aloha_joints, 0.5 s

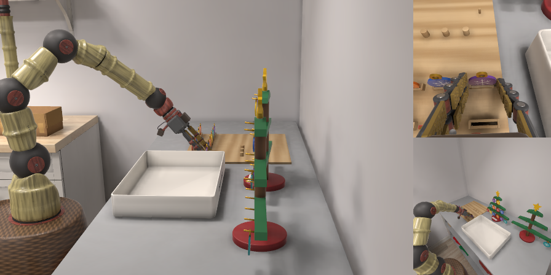R joints -27 -9 49 87 -55 33 86, 645 178 880, 62 -19 -76, -28 -96 0, 50. Torso joints 17. Base. Camera 351 -1554 1410, 17 95 -26, 98 -18 -3
[-0.477, -0.156, 0.860, 1.520, -0.954, 0.583, 1.497, 0.38, 0.017, 0.000, 0.000, 0.000]

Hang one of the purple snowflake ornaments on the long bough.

[-0.477, -0.157, 0.859, 1.522, -0.952, 0.584, 1.495, 0.33, 0.017, 0.000, 0.000, 0.000]
